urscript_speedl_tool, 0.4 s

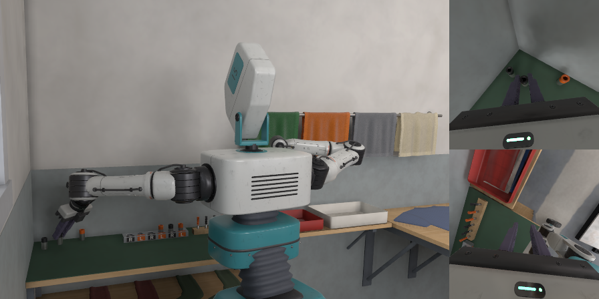R 202 438 1670, -5 99 13, 65 13 -75, 34. L -641 554 1586, -55 79 29, 46 0 89, 21. Base. Camera 609, 0 13 99, 100 -2 0

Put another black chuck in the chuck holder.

speedl(in_tool([0.000, 0.000, 0.000, 0.00, 0.00, 0.00]), a=5) # right
rq_move(187) # right
speedl(in_tool([-0.010, 0.028, -0.068, -0.04, 0.00, 0.05]), a=5) # left
rq_move(255) # left
set_base([0.000, 0.000, 0.000])
